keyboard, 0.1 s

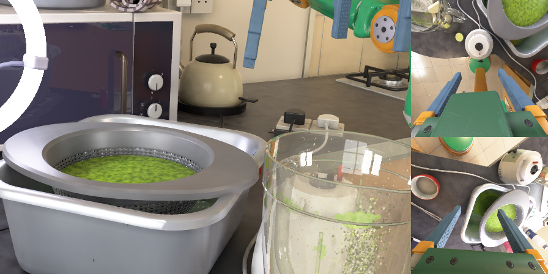R 77 156 909, -12 94 -31, -6 -32 -95, 80. L 192 85 688, 0 100 0, -56 0 83, 80. Camera 399, 2 30 95, 100 -6 0

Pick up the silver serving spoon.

R> a19 f9 w10 k6 e12 l3
